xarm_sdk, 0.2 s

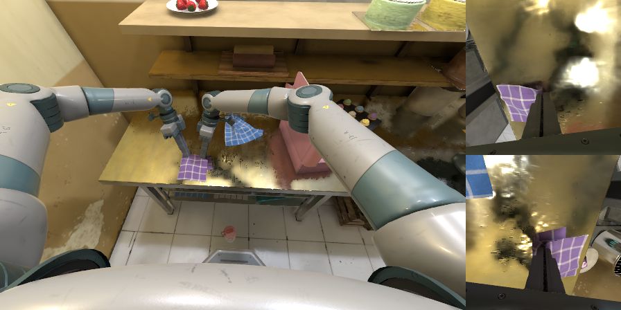R 577 163 31, -31 24 -92, -95 3 32, 3. L 584 243 30, -32 -25 -91, 95 -3 -32, 2. Base. Head 3 54. Camera 131 6 672, 58 3 -82, 5 -100 0
right.set_servo_cartesian([576.5, 163.5, 31.3, 160.7, 12.5, -96.1])
right.set_gripper_position(17)
left.set_servo_cartesian([583.7, 243.1, 30.1, -160.6, 14.1, 93.2])
left.set_gripper_position(12)
base.move(0.0, 0.0, 0.0)
head.move(2.9, 54.3)

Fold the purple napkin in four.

right.set_servo_cartesian([583.2, 162.9, 24.0, 159.6, 12.2, -96.5])
right.set_gripper_position(0)
left.set_servo_cartesian([591.1, 243.3, 23.7, -159.5, 14.0, 93.5])
left.set_gripper_position(0)
base.move(-0.1, -0.1, 0.0)
